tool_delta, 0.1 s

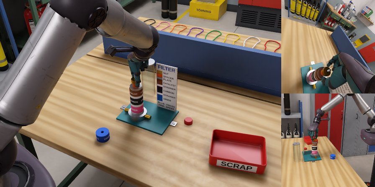R -46 585 898, 0 100 -1, -25 1 97, 25, tips 15 19 124, 15 74 126, 6 44 73, -10 40 64, -22 40 57. Base. Camera 762, -3 59 81, 100 5 0

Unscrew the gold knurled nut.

R500497500499499563499t500500500i500500500m500500502r500500501l500500501 B500500500
